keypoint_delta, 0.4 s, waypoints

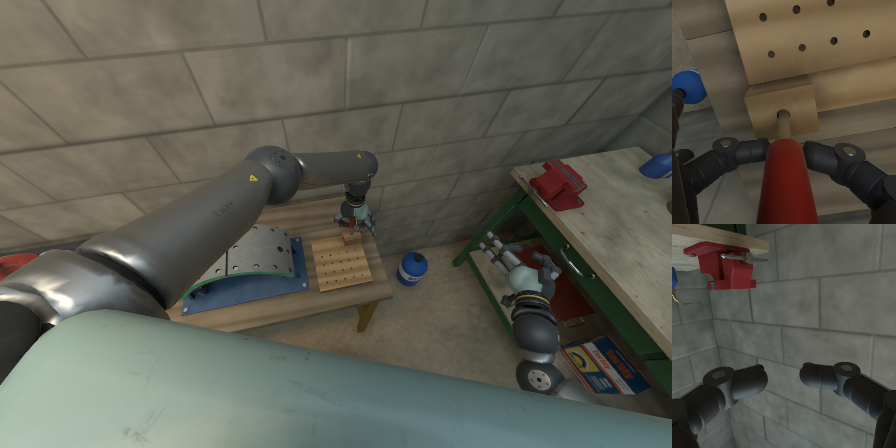R 492 562 296, 42 15 90, -91 1 42, 21, tips 0 -20 129, 23 101 131, 0 18 131, -23 103 129. L 58 745 488, -1 100 0, -100 -1 6, 19, tips 0 21 129, 23 -79 145, 0 -16 132, -23 -78 145. Base. Head 10 56. Camera 1648, 0 83 56, 100 0 0

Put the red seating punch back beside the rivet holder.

R500500500504500498496500502t500500500i500502498m500500500 L502526499515500500484500502t500496497i500500500m500508494r500500500 B500500500
